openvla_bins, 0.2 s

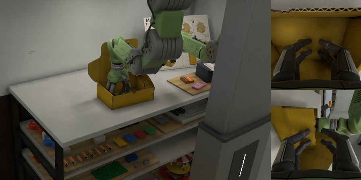R 35 -107 1726, -80 51 -30, -25 -75 -62, 28, tips 19 -22 147, 18 22 146, -18 21 147, -18 -22 146. L -79 30 1718, -1 86 51, -85 26 -46, 17, tips 19 14 143, 18 -19 145, -18 -19 146, -18 13 144. Base. Camera 826, 8 -89 -45

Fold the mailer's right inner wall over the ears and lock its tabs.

120 134 126 128 128 128 57 128 128 128 128 128 128 128 128 128 128 128 128 128 128 128 128 128 128 51 128 128 128 128 128 128 128 128 128 128 128 128 128 128 128
